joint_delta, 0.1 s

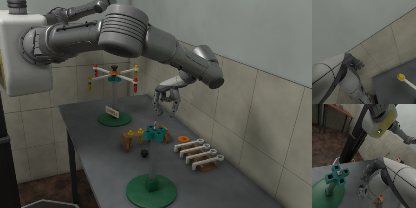R joints 75 104 -99 96 -42 83 56, 394 -481 291, -1 -1 -100, -45 89 0, 25, tips 15 29 134, 25 71 136, 7 71 135, -11 44 71. L joints 68 62 -44 119 62 -93 64, 659 229 431, 0 0 -100, -100 0 0, 104, tips 9 10 133, 25 -112 135, 7 -113 135, -11 -113 131. Torso joints 766. Base. Camera -200 -1175 705, 57 72 -39, 80 -60 5

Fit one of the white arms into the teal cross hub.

R507428453462541405545495t500501500i500499500m500499500r501500500 L499501501502500500501500 B500500500
